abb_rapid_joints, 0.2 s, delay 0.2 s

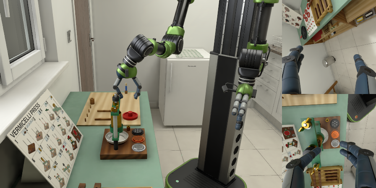R joints -19 25 79 -32 -83 -125, 635 -85 260, -3 1 -100, -79 62 3, 48, tips 0 -30 145, 12 35 147, -12 36 146. L joints 20 -10 120 0 -104 0, 473 365 258, 67 24 -70, -66 -24 -71, 126, tips 0 75 145, 12 -74 147, -12 -74 147. Torso joints 819. Base. Camera 1292 731 683, -62 -69 -37, -74 67 1
T_ROB_R: MoveAbsJ [-19.3,25.1,79.3,-31.9,-82.8,-124.8], vmax, fine, tool0;
T_ROB_R: g_MoveTo 48.2;
T_ROB_R: Set_thumb [0.0,-29.8,144.6];
T_ROB_R: Set_index [11.5,35.4,146.9];
T_ROB_R: Set_middle [-11.5,35.7,146.3];
T_ROB_L: MoveAbsJ [20.2,-10.0,119.8,-0.1,-104.3,-0.4], vmax, fine, tool0;
T_ROB_L: g_MoveTo 126.1;
T_ROB_L: Set_thumb [0.0,75.1,145.5];
T_ROB_L: Set_index [11.5,-74.0,146.6];
T_ROB_L: Set_middle [-11.5,-73.9,146.6];
Set_torso [818.7];
Set_base [0.0,0.0,0.0];

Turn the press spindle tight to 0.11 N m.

T_ROB_R: MoveAbsJ [-19.8,29.2,72.7,-32.1,-80.7,-123.1], vmax, fine, tool0;
T_ROB_R: g_MoveTo 55.5;
T_ROB_R: Set_thumb [0.0,-37.4,145.6];
T_ROB_R: Set_index [11.5,35.7,146.9];
T_ROB_R: Set_middle [-11.5,35.5,146.3];
T_ROB_L: MoveAbsJ [20.1,-9.9,119.8,-0.1,-104.3,-0.3], vmax, fine, tool0;
T_ROB_L: Set_middle [-11.5,-74.4,146.8];
Set_base [0.0,0.1,0.0];
